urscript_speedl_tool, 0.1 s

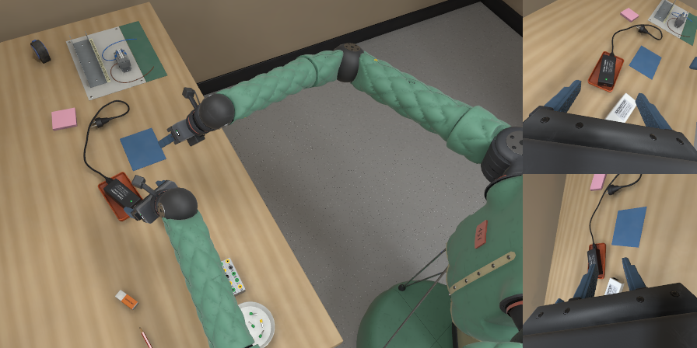R -227 1025 776, -67 73 12, 57 41 72, 44. L -279 1058 609, -55 67 49, 66 0 75, 98. Camera 1205, 2 84 55, 100 -3 0

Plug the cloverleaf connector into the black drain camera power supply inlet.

halt
